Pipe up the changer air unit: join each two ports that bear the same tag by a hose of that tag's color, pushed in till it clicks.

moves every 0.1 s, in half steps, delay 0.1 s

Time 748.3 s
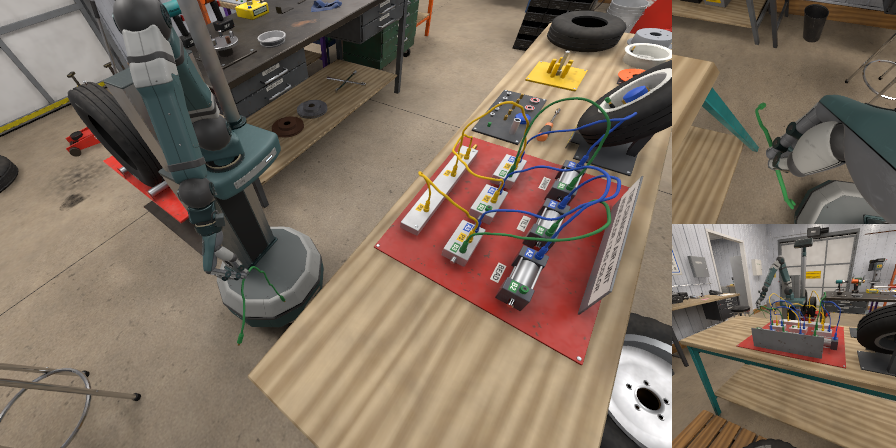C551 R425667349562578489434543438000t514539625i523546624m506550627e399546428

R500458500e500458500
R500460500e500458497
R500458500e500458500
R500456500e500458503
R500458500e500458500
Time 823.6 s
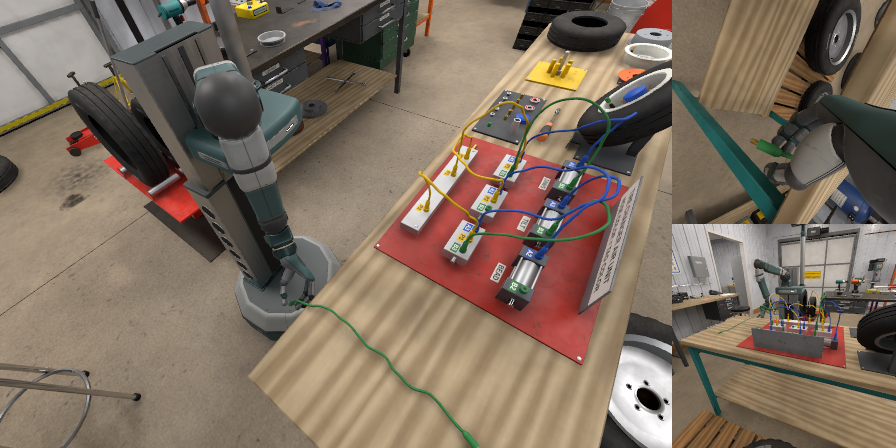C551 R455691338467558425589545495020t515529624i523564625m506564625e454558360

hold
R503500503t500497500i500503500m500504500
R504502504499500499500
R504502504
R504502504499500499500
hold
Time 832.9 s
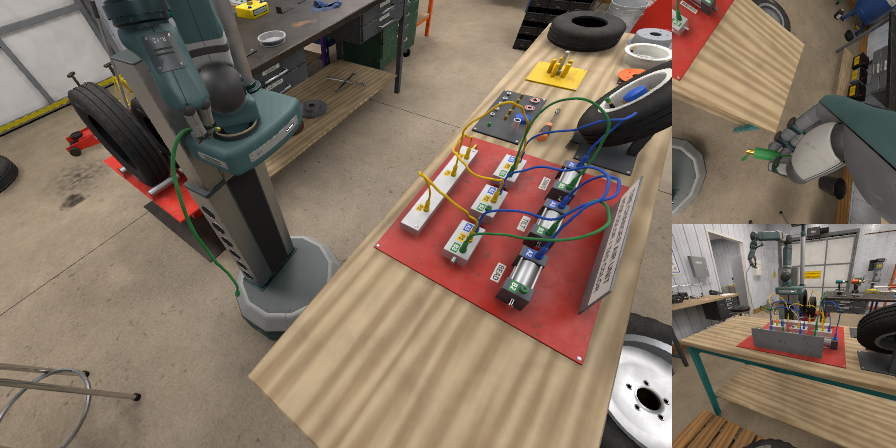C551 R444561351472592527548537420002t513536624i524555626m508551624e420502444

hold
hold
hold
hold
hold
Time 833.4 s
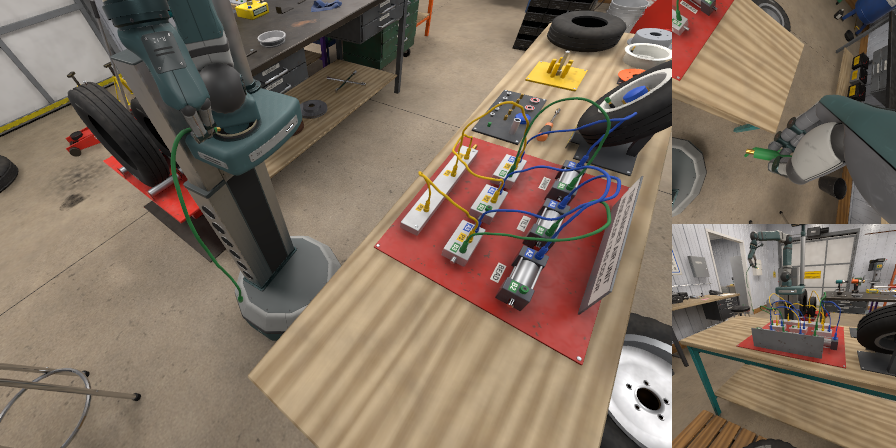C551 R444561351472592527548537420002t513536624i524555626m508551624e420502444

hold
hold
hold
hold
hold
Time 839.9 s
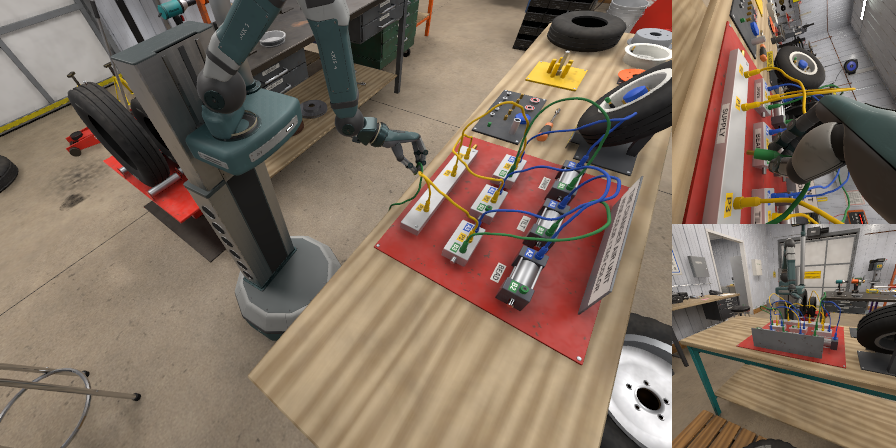C551 R547647418544580459588471538001t512537624i524555627m506549624e480524427

R502502496497500497500
Rt505521493
hold
Rt505522492i495486494m499493496
Ri495485494m499492496
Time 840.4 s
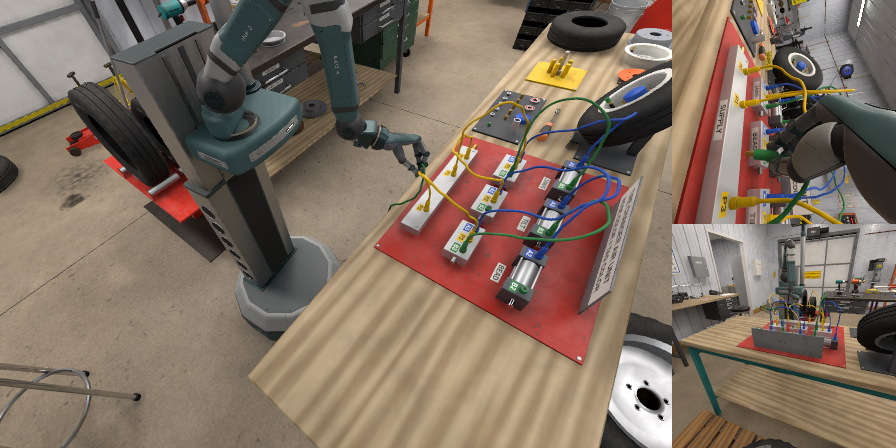C551 R548647417546578458587470540000t512537624i526555627m506550624e482526427

R500500500t505523491
hold
Rt506524491m500492496
Ri495484494
Rt506525490m500492495
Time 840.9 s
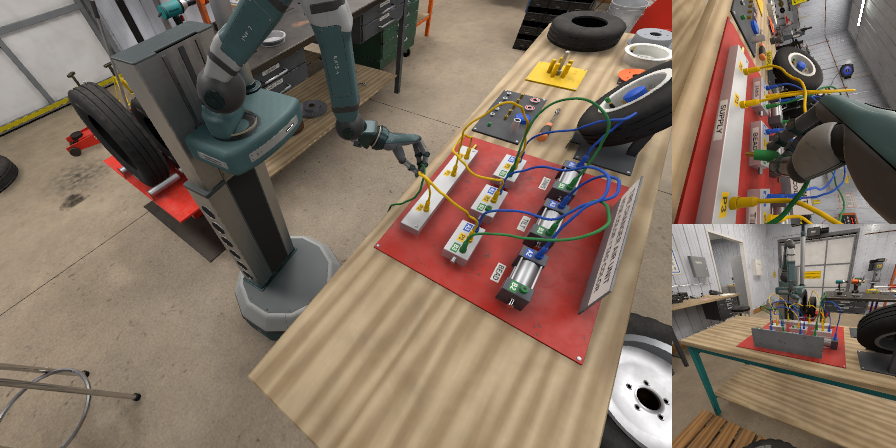C551 R548648417546578458587470539000t512537624i526555627m505548624e482526427

hold
Rm500492495
hold
Rt507524490i493484493
Rt507524489
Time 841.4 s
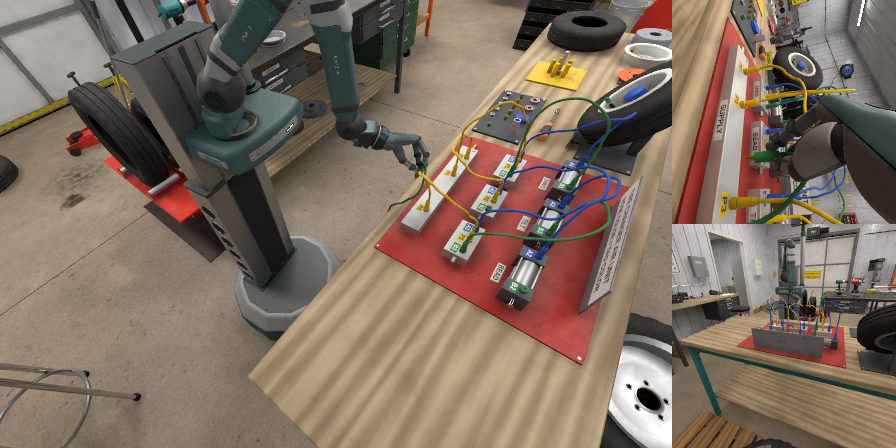C551 R548648417546578458587470539000t511539624i527554627m503546623e482526427

Rt507525489
Ri495482493
hold
R506502497499500499500
R515504492494498497500
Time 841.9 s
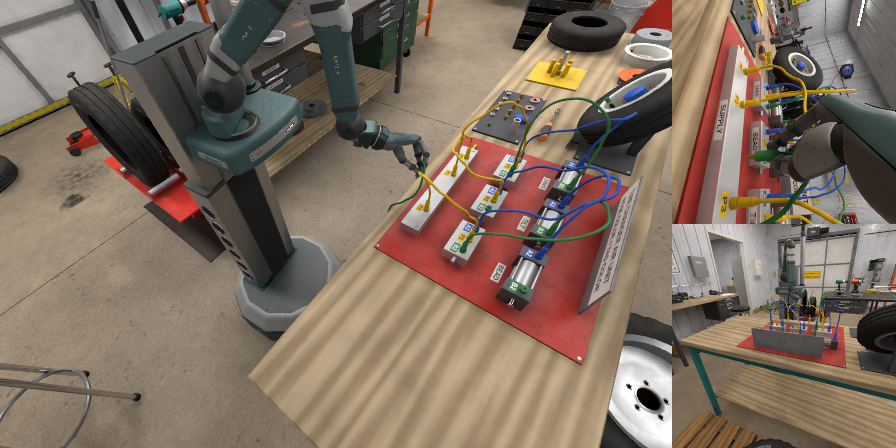C551 R548648417546578458587470540000t511540623i526555627m503546623e482526427

R525508486490498495500
R538510479485496492500
R545510475483496491500
R546510474485498492500
R545508475488498492500
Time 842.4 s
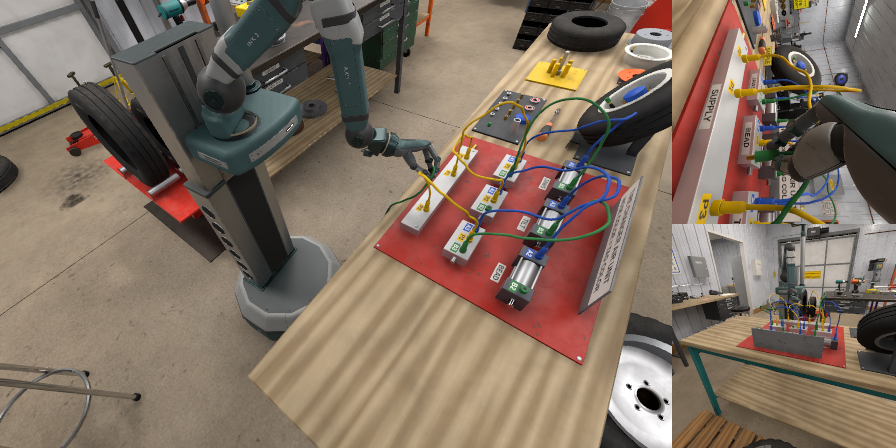C551 R557650412551570451584470545000t511540623i526555627m503546623e487532425

R545508475489500494500
R544506474492500497500
R542504475494502497500
R544502476496502496500
R544502476497502497500
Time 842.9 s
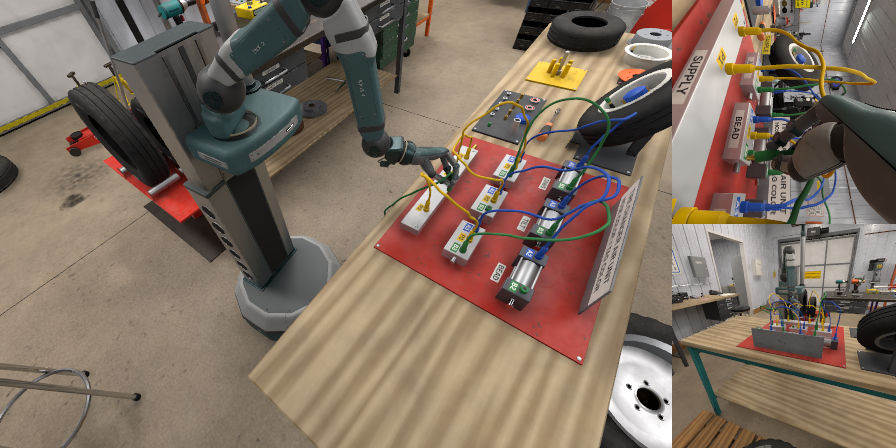C551 R569651405554564445583470547000t511540623i526556627m503546622e492538422

R544504476497502500500
R544504476497502500500
R544504476499502499500
R543502479499502499500t506521491i494482493m502494497
R539502483t505514495i495486495m503498499
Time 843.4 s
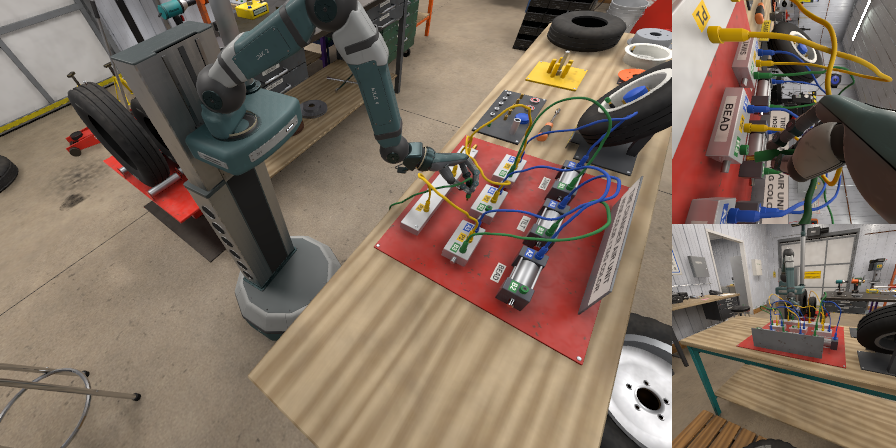C551 R580652399554562443584470546000t511540623i527556627m503546623e495543420

R535504487499500499500t505510497i495488496m503499500
R533504489
R532504490500500500500
R530502491t503512496
R529504493
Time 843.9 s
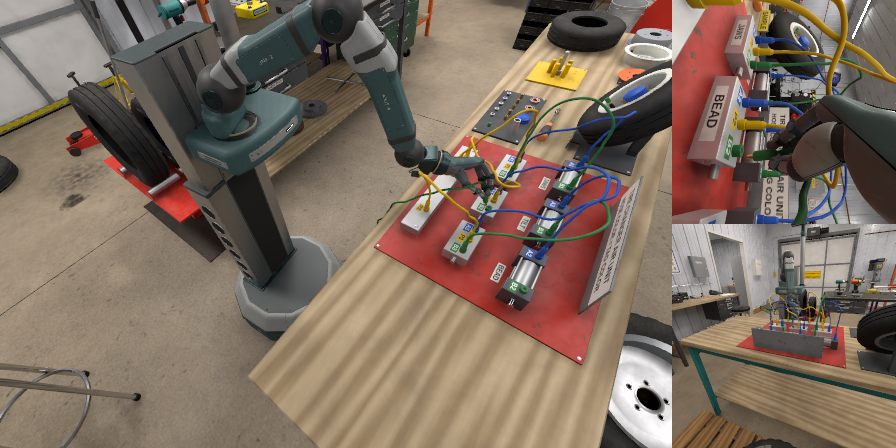C551 R590653395554561442584470545000t514539624i527557627m506547624e497548418

R524502494
R519502497
R511502498
hold
hold
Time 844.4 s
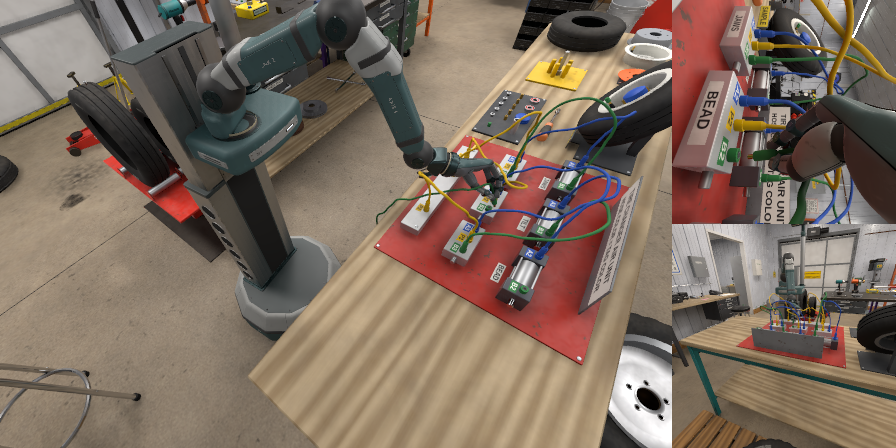C551 R595654394554561442584470545000t514539624i527557627m506547624e498551418

hold
hold
hold
hold
hold
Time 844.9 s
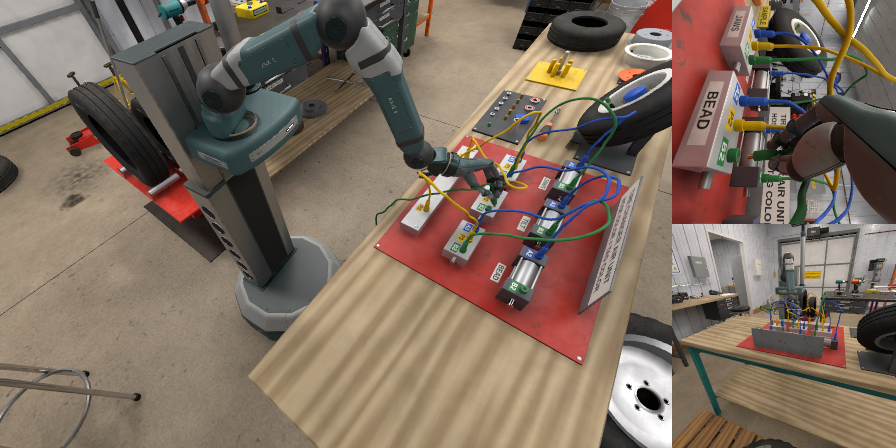C551 R595654394554561442584470545000t514539624i527557627m506547624e499552418

hold
hold
hold
R502488496511504509500
R503480494522508518500
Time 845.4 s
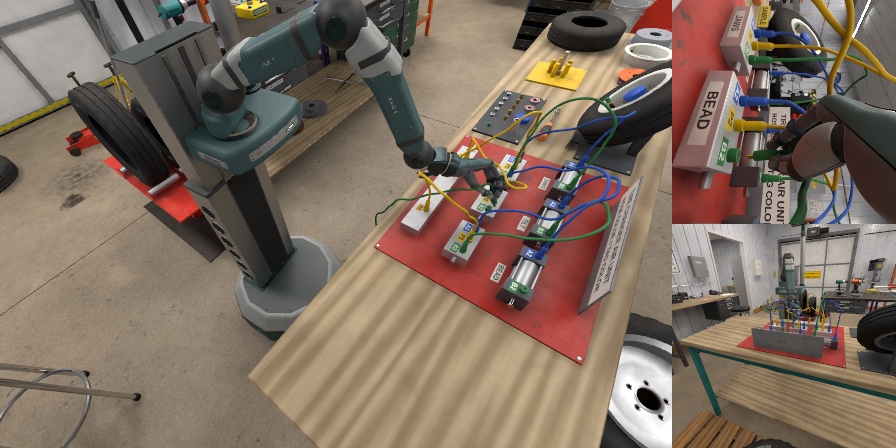C551 R594654394553562442584470545000t514539624i527557627m506547624e499552418

R503484492530512527500t503514495i495486495m500497498
R503496492533514530500t503516494i495485495m499496498
R505504493529514525500t503519493i494484494m499495497
R504510496519510518500t504521492i494482494m499494497
R501506499509506510500t504524490i494481493m499493496
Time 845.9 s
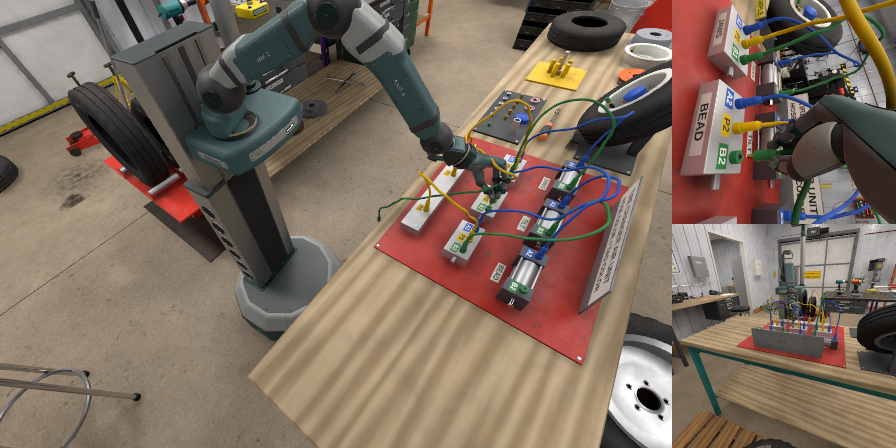C551 R595653393531584456594480529000t513539624i525557627m506547623e495546417

Rt504517494i496484494m500496498
Rt503512496i497486495m501499499
R500500500
hold
Rt503514495m500497499
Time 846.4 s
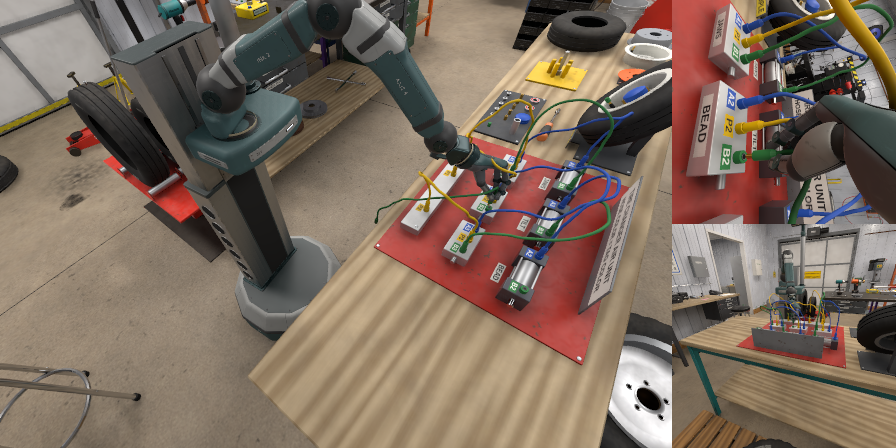C551 R595654393528586458595482527000t514538624i528556627m506547623e496546417

Rt503517494i494486495m499496498
Rt503519493i493485495m499495498
Rt504522492i493483494m499494497
Rt503514495i495486495m500498499
Rt503513496
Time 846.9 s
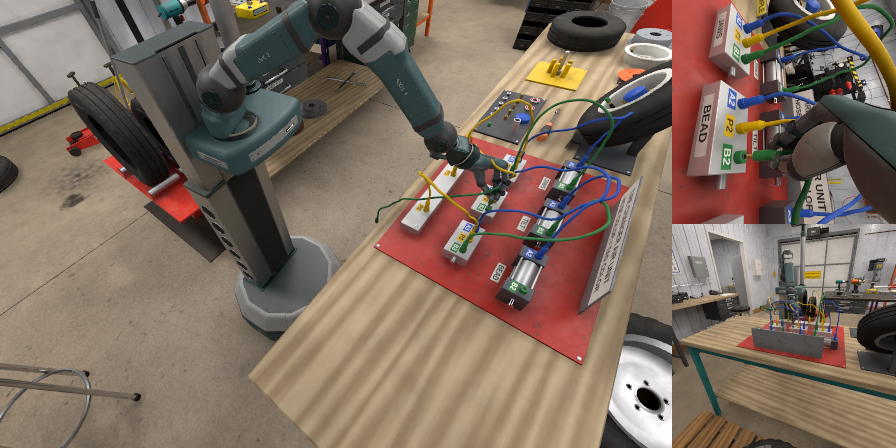C551 R595654393528586458595482527000t513538624i526556627m506546623e496546417

hold
hold
hold
R501502501494496497500
R503504506489492494500
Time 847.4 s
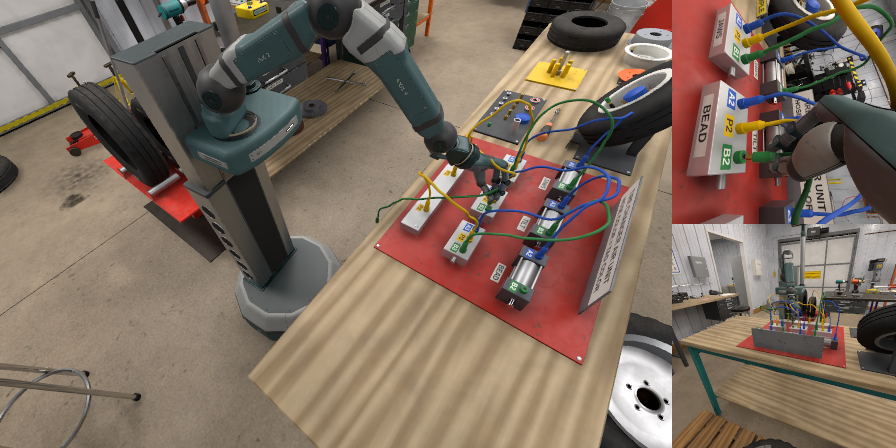C551 R595654393529586457595482527000t513536625i526553626m506546623e496546417

R501504507489492494500
R500504503493494495500t504518494i496488496m500497499
R500504500496498498500t504521493i495487495m500496498
R500506500t505523491i495485494m499495497
R500508500t506526490i494484494m499494497
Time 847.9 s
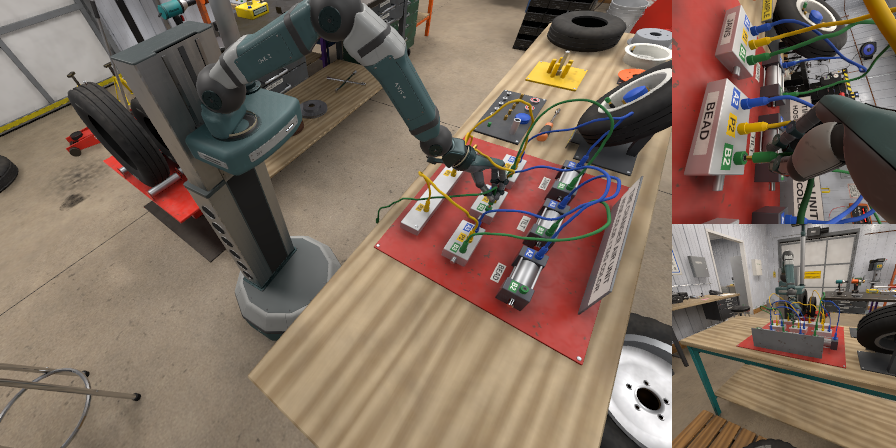C551 R595655394534581453592480533000t512537625i526554627m506545623e496547418

R500512500t506528489i494482493m499493496
Rt504520493i494485495m500496498
R500504500t505522491i494484494m499495497
Rt505525490i492484494m499493496
Rt505528488i493482493m499492495
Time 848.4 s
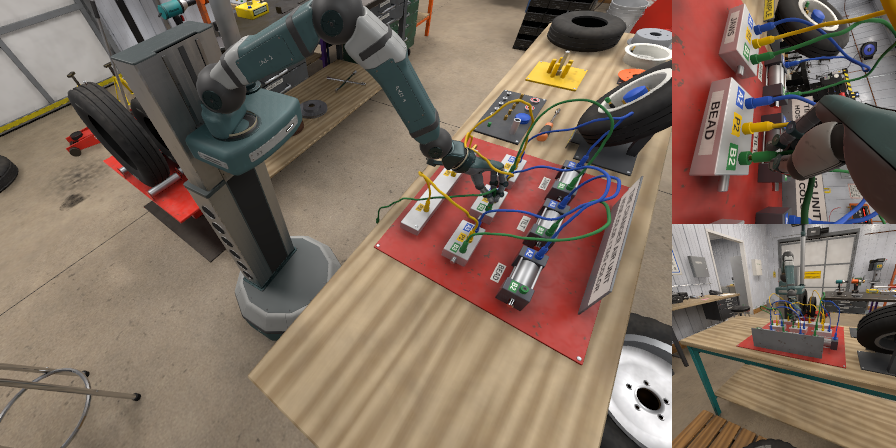C551 R595657394534581453592480533000t512538625i526554627m505545623e497549417

Rt505521493i494485495m501495498
Rt504517494i493489496m501497499
Rt504521492i492487495m499496497
R499498499t504520493i494487495m499496498
Rt504517495i495488496m500497499
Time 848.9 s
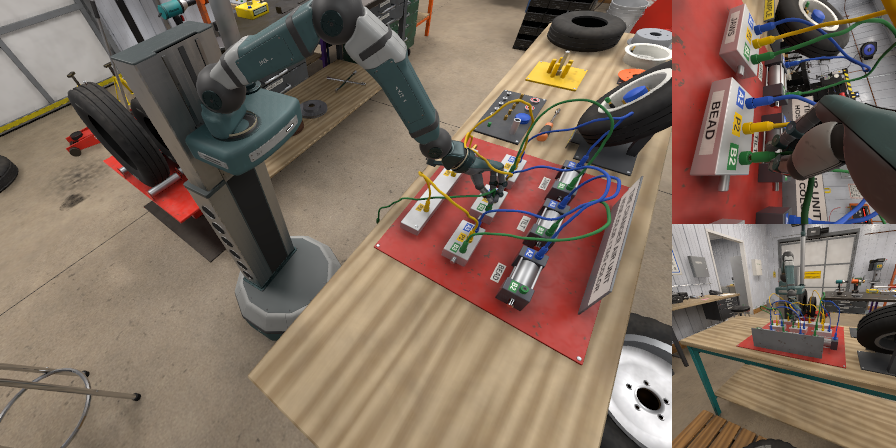C551 R595657394534581453592480533000t512537625i527553626m506545623e497549417

hold
hold
R499500501t504521493i494487495m499496497
Rt504523492i493486495m499494497
R500502500t505528489i492484493m498492495
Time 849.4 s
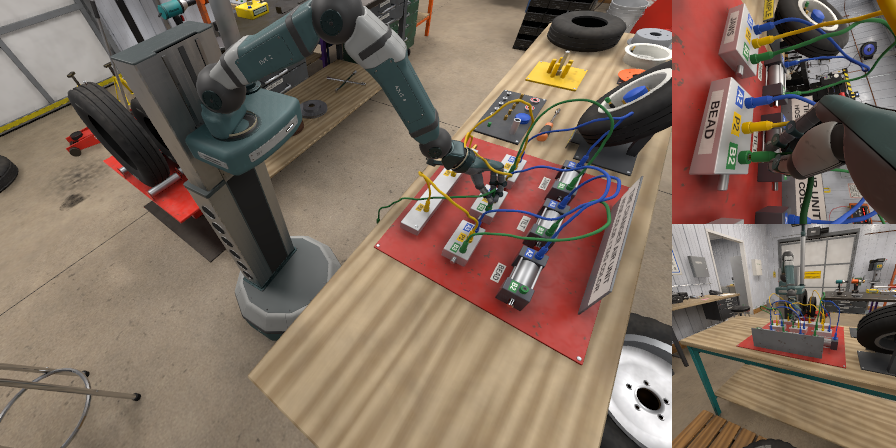C551 R595656394534581453592480533000t513537625i528553627m506545624e497548417

R500508500t505530488i492482493m498491495
R500514500t504523492i495484494m498495497
R499524501t504524491i498484494m498494497
R499530501t505526489i497483493m499492495
R496536501t505529488i495482493m499491495
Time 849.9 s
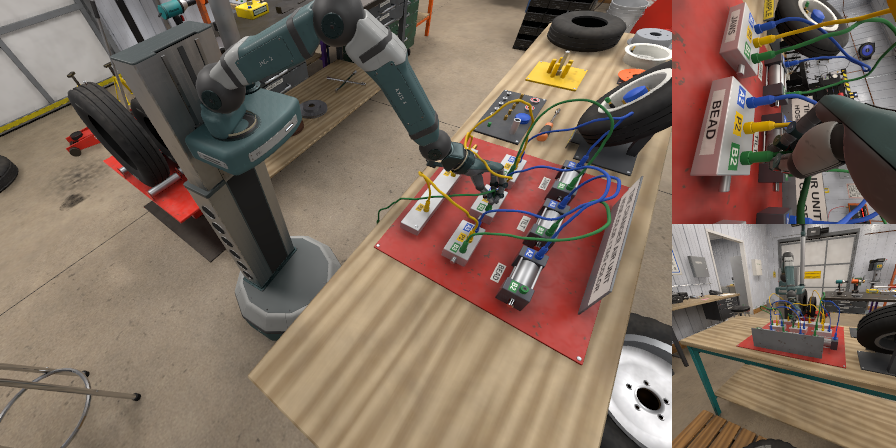C551 R596657394535581453592479533000t512539625i525553626m505545624e498550417

R494540503t506531486i495481492m500490494
R494540500
R494540503
Ri491483493
Ri491484493
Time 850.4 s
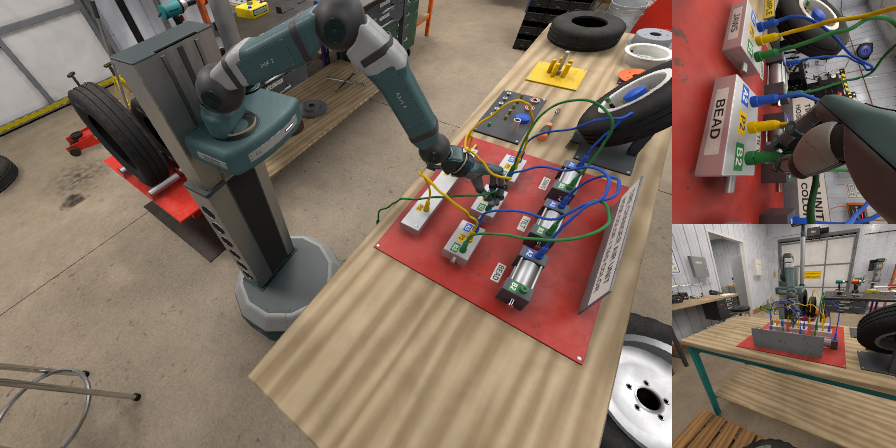C551 R596660394536581453592478533000t510539625i528550626m506547625e499552417

R494524500
Ri493484493
Rm498486491
hold
R494516497t514526489m498486491
R494510497t514525490i493486494
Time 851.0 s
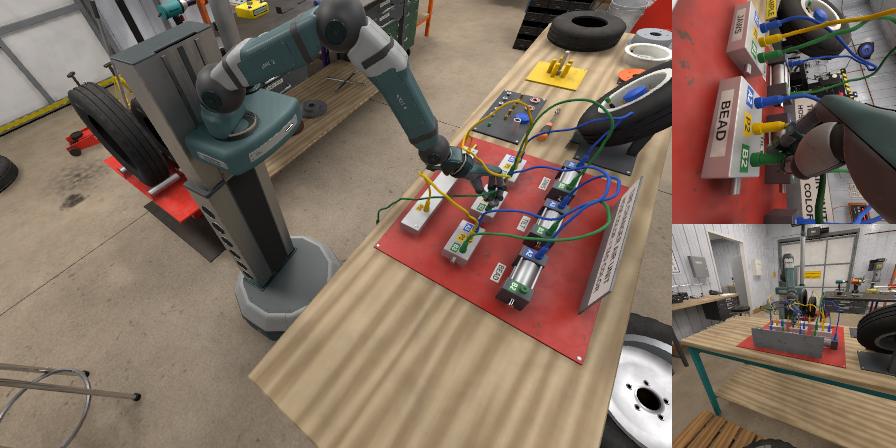C551 R596661394535581453592479533000t503542623i526550625m506550627e499553417

R494504497t514524491m498486492
R493498498t514524491i493487494m498487492
R493496498t513523491i493488495
hold
Rt512522492m497488493
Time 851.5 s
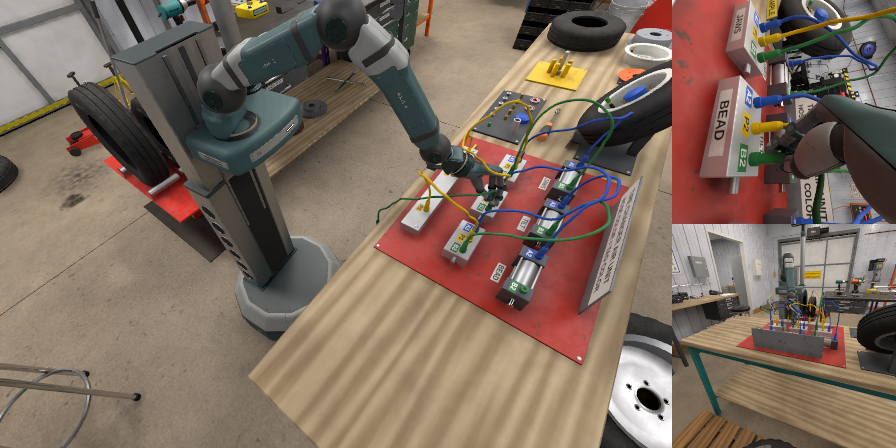C551 R596660394534581453592480533000t505542623i527549625m508549627e498552417

hold
hold
hold
R494496497
hold
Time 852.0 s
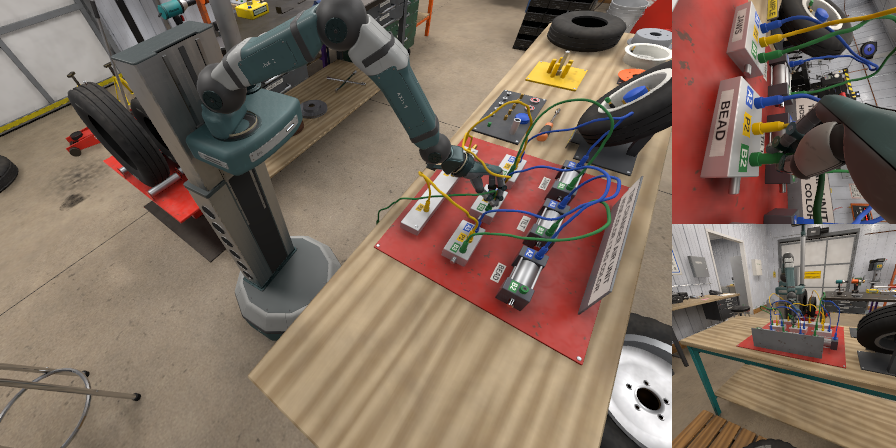C551 R596660394534581453592480533000t505542623i526550626m506549627e498552417

hold
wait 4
Rt512522492m499487492
Rt512518494i496490496m500491493
Rt511504498i499502500m500502497
Rt510492501i499511501m500512499
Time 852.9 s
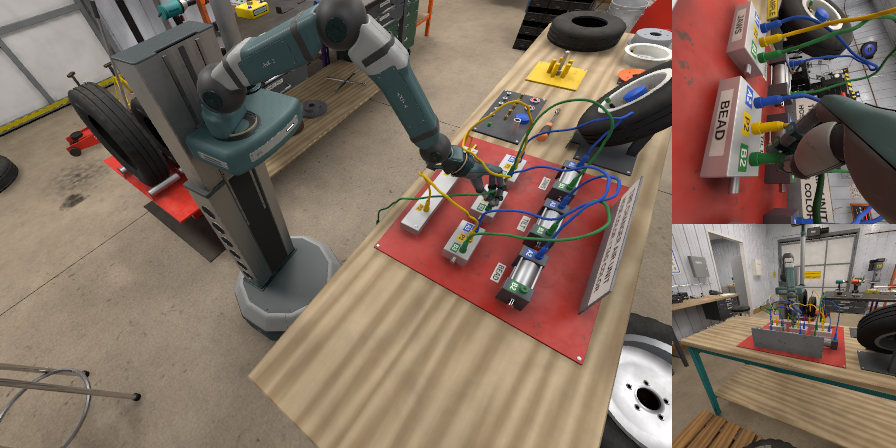C551 R596660394534581453592480533000t505542623i526551626m507549626e498551417

Rt509489501i499509499m500513499
Rt510487501i498510497m500514500
Rt507491500i498510497m499511500
Rt502497500i499505500
Rt499501501m499506501
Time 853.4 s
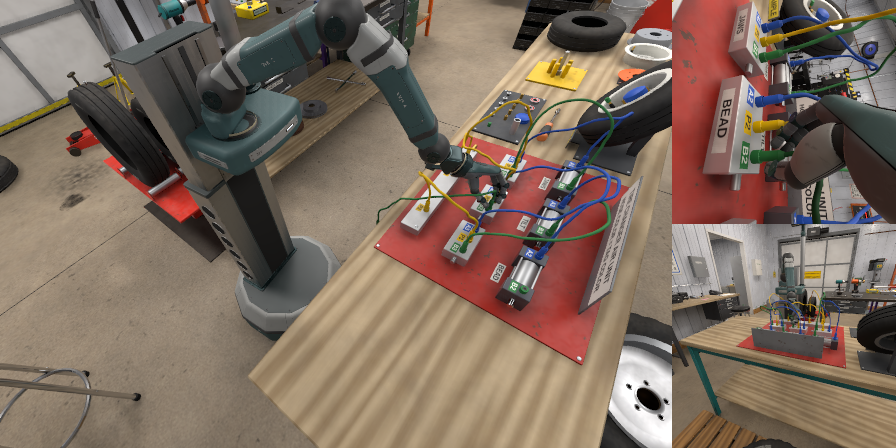C551 R595660394534582453592481533018t516529624i524562624m507563624e498551417

Rt498502500m499503501
R501496499i500501501
R497492500t499501500
R493488504t500499500i501503501m500502500
R485482511
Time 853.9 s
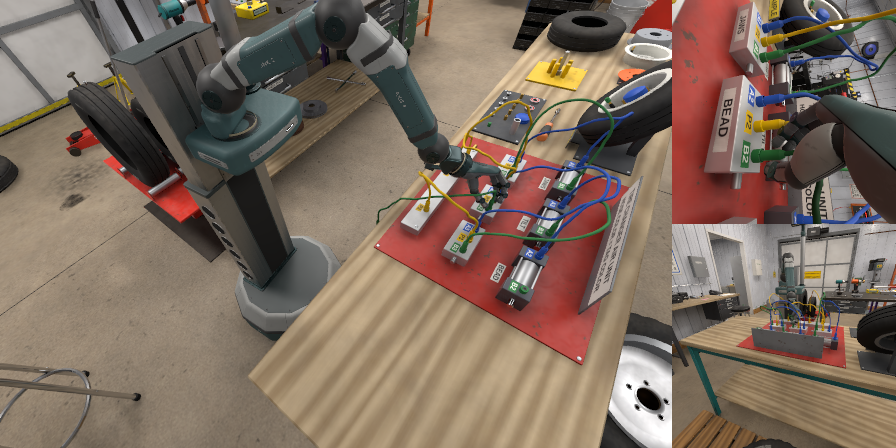C551 R594660394534581453592481533020t515530624i523564625m506567625e498551417

R478480515500498497500i500501500m500502501
R472478517498498491500t500499500m501501501
R462484518495496488500
R458486519494496484500m501497499
R455488519494496484500t500497500i500502500m500499499
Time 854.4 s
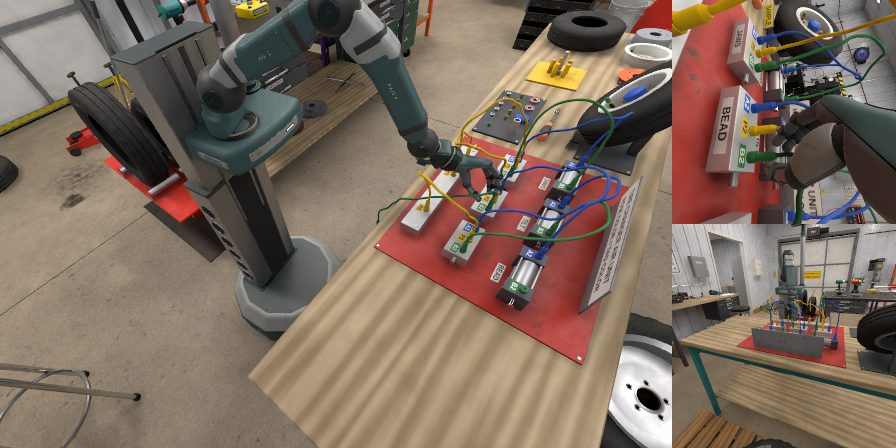C551 R588656397539579452591477535024t515529624i524566626m506570626e495545419

R455492519494496487500m500500499
R454492523495496488500
R450492532496494493500
R447494537494492497500
R446494539496492501500
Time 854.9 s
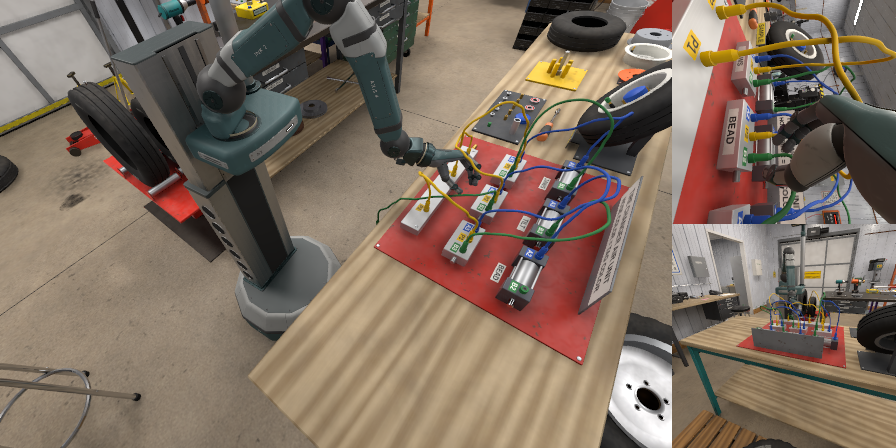C551 R576652404549571450586468540027t515526624i524567626m506568625e493540421

R447494540497492503500
R447492543497492506500
R447492543495490507500
R444490546495488510500
R441488548497488514500
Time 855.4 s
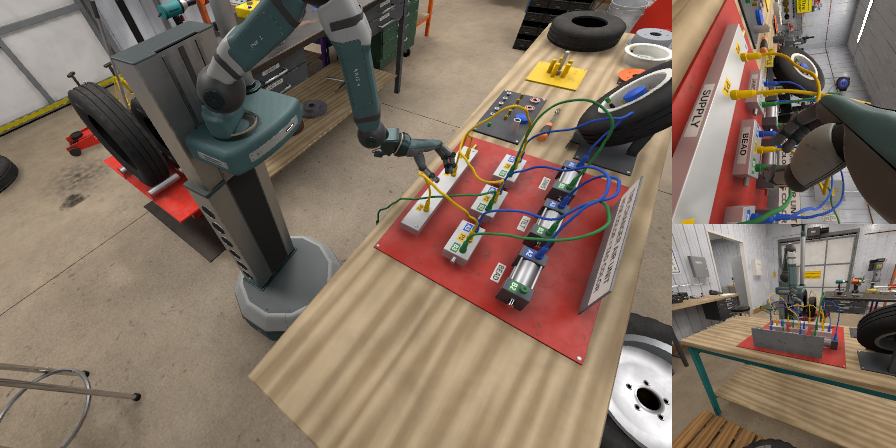C551 R562650415551571451583472548027t515526624i524567626m506568625e489534426

R441488551496486517500
R441488551495486518500
R444488548495486518500
R448488544495486518500
R460492536497488514500
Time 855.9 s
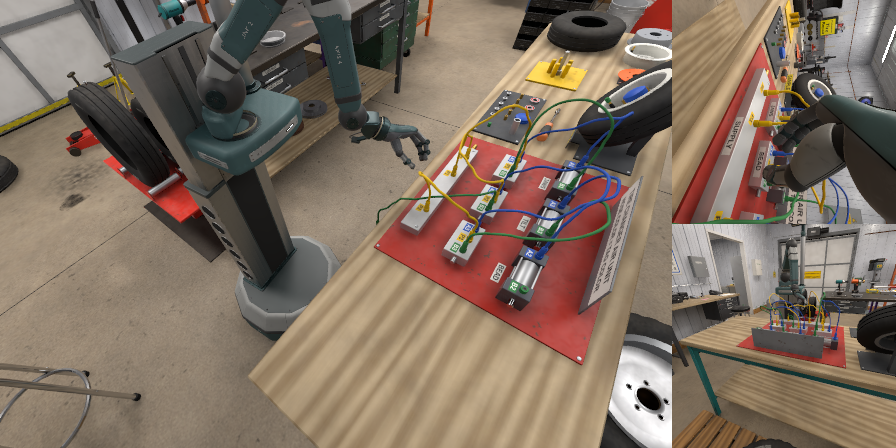C551 R547647428547576454580486559027t515526624i524567626m506568625e480523433

R470494527498492510500
R484498515500496506500
R494498505500498503500
hold
hold
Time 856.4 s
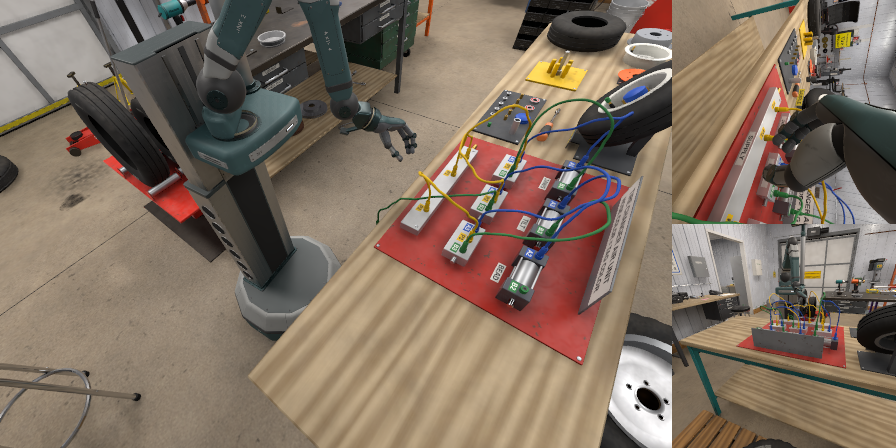C551 R540646434544578455577494564027t515526624i524567626m506568625e474519435

hold
hold
R501500501
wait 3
B498500500
B489500500
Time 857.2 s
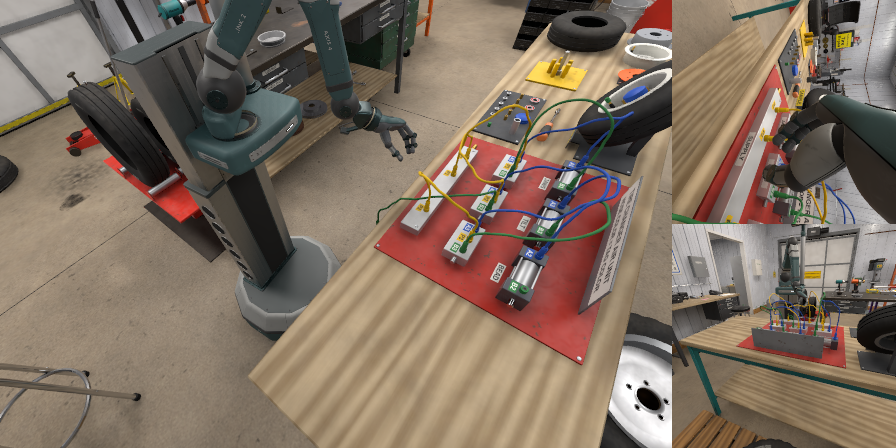C551 R540646434544578455576494564027t515526624i524567626m506568625e474519435

R500500500 B479500500
B475500500
B482500500
hold
hold
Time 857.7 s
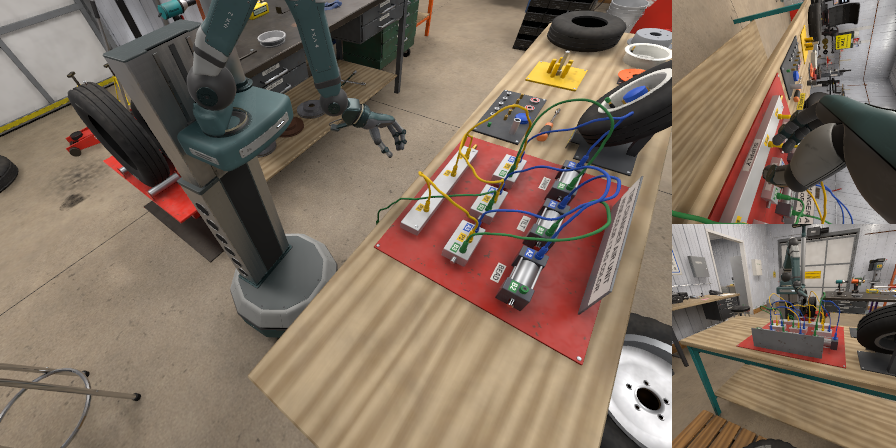C551 R532646439544578455576494564027t515526624i524567626m506568625e467519440

hold
hold
hold
hold
R499502499500500503500
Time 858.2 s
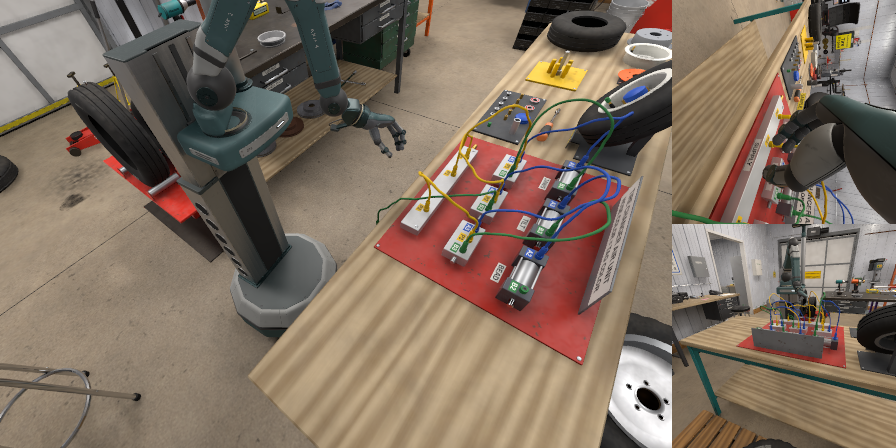C551 R533646439544578455577494564027t515526624i524567626m506568625e467519440

R480512493499502511500
R462524486498502521500
R443540476498504534500
R429554470498506542500
R429570473498506534500
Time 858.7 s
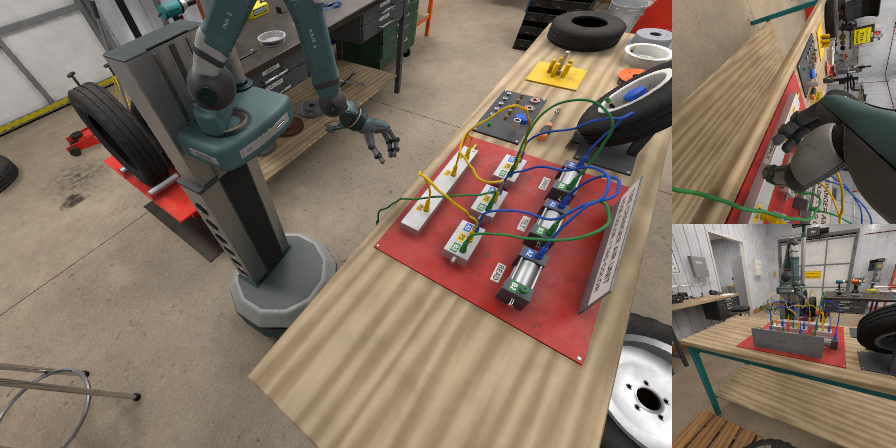C551 R525651436531583454578506563027t515526624i524567626m506568625e466519439

R439582477499504520500
R457588482500504503500
R472588487498502489500
R483588494498500477500
R489590497499500469500
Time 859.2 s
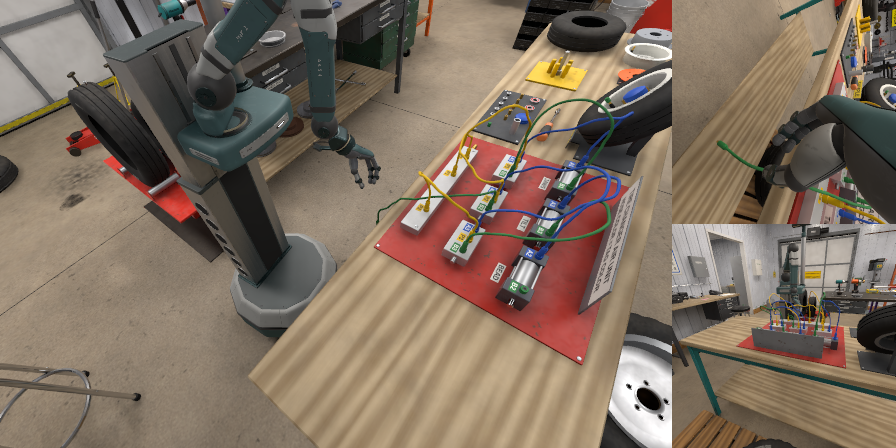C551 R511673430518586452578516560027t515526624i524567626m506568625e481533436

R492592500499500466500
R494590500499500463500
R496584501499500466500
R496574501499500469500
R496558501500500476500
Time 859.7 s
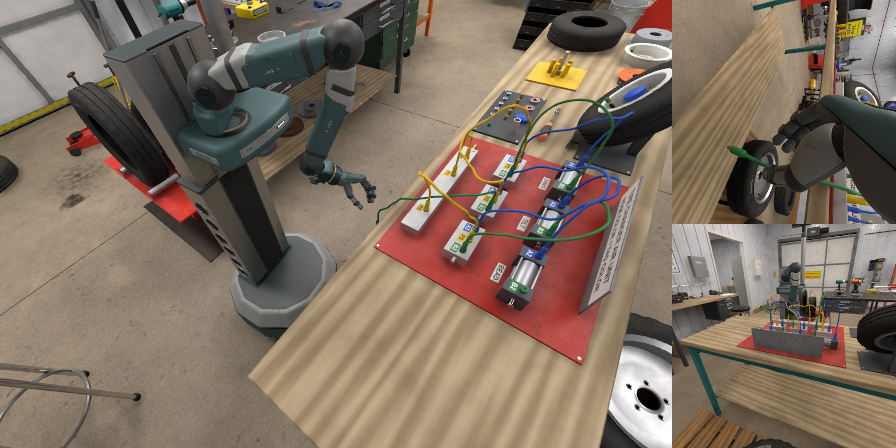C551 R510696430542576451580494559027t515526624i524567626m506568625e499572434

R496540501499500484500
R499520501
R499506501499500496500
hold
R500500500500500500500
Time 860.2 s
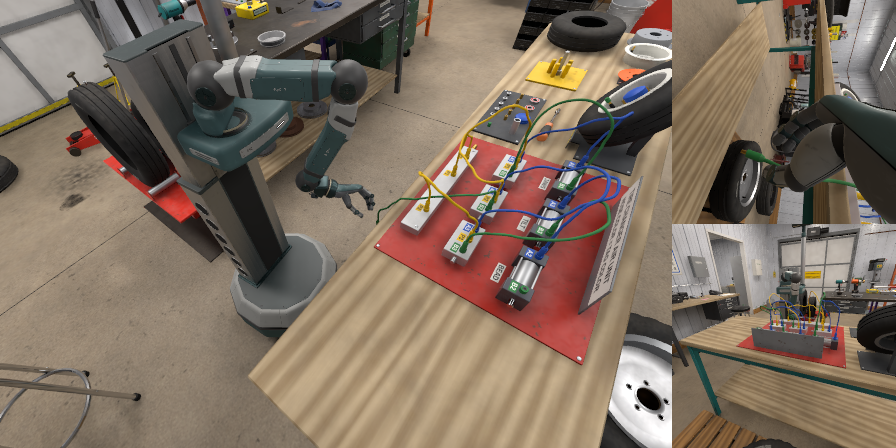C551 R509705430552570451579484559027t515526624i524567626m506568625e500590435

hold
hold
R508508500499498499500
R517518501497498497500
R526528498496498496500
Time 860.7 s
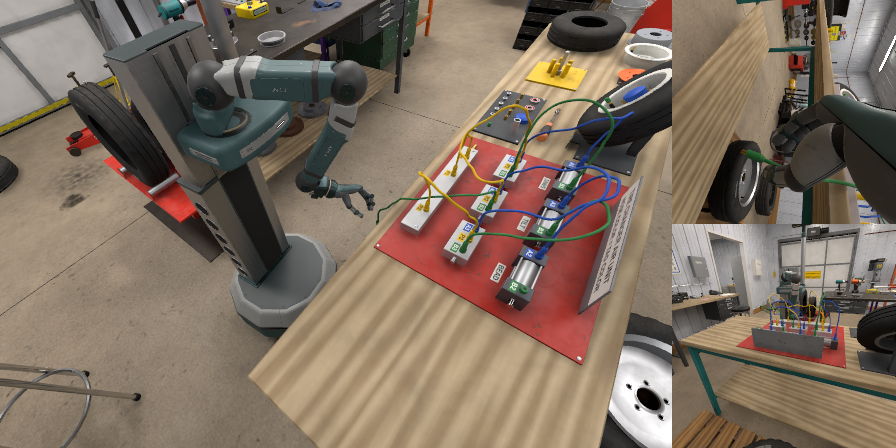C551 R510705430552569450579484560027t515526624i524567626m506568625e500591435

R530532497496498496500
R530528491496500496500
R528520486497502497500
R522512483499504499500
R516506482500504500500
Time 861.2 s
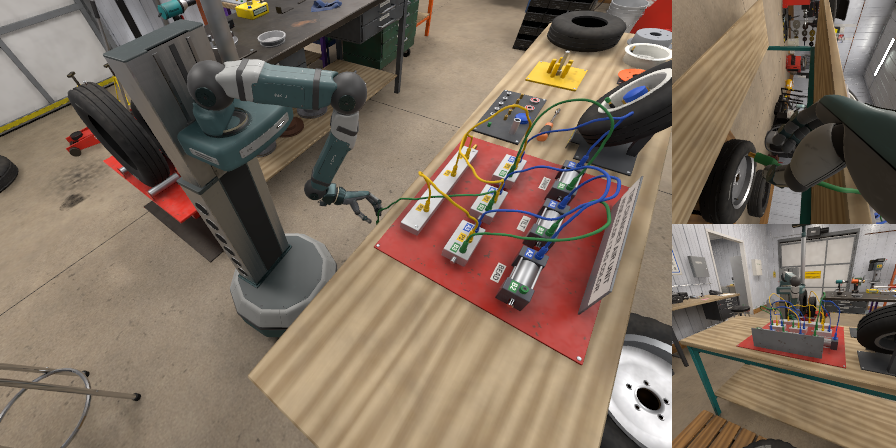C551 R518712428555566448578483561027t515526624i524567626m506568625e500597434

R511502485500504500500
R508500490
R504500496
hold
hold
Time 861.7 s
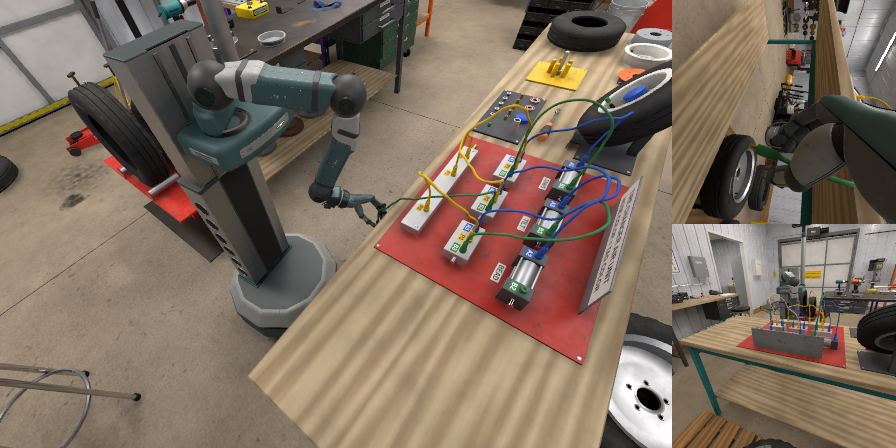C551 R520713425554565447579483559027t515526624i524567626m506568625e500597431

Rt500505500i500495500m500495500
hold
Rt500505500i500494500m500495500
Rt500504500i500494500m500495500
Rt500504500i500494500m500495500
Rt500504500i500494500m500495500
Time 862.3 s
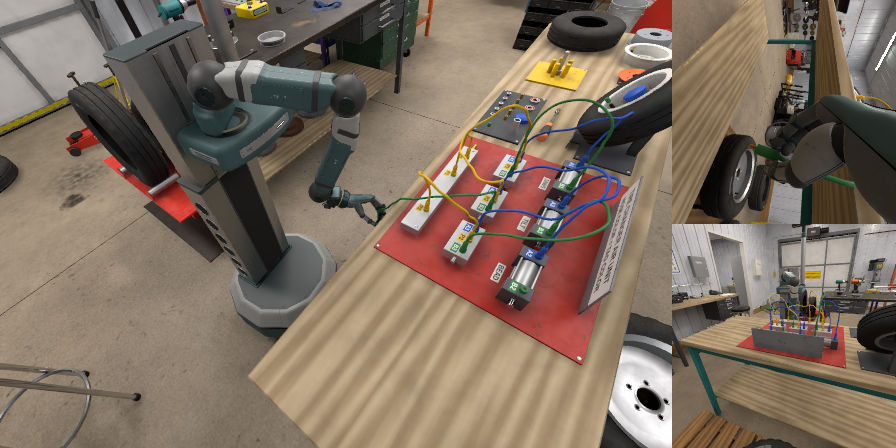C551 R520713425554565447579483559015t515531624i524561626m506562625e500597431

Rt500504500i500494500m500495500
Rt500499500i500499499m500495500
Rm500495500
Rm500495500
Rt501506499i499497500m500499500
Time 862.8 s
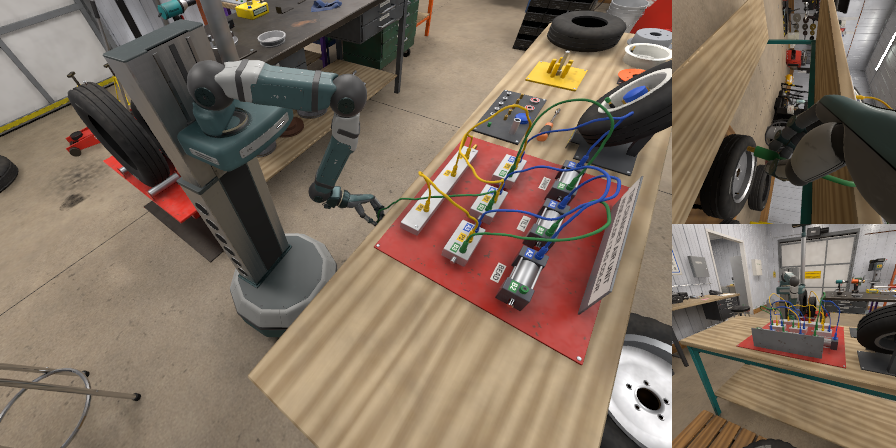C551 R520713425554565447579483559009t515532625i524557625m506555625e500597431

Rt501512497i499493499m500498498
Rt501514496i499492498m499498497
Rt501513496m499496497
Ri498492497
hold
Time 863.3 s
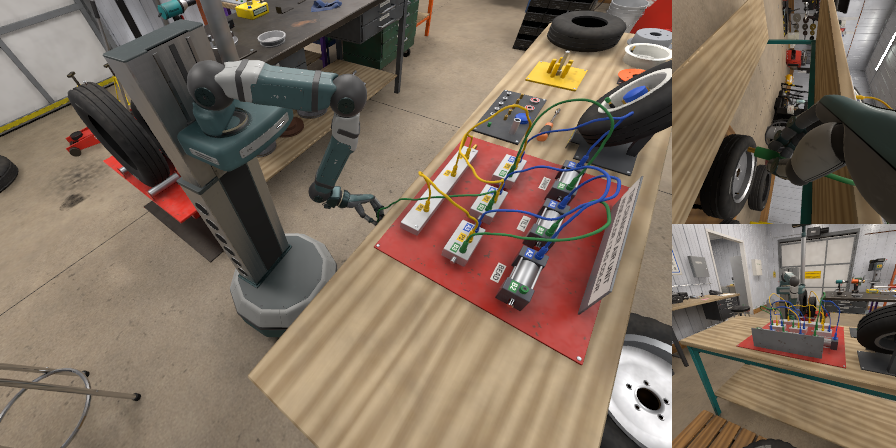C551 R520713425554565447579483559005t514535624i525556626m506553624e500597431

Rt502513496
Rm500495498
hold
Rt503514496i498492497
hold
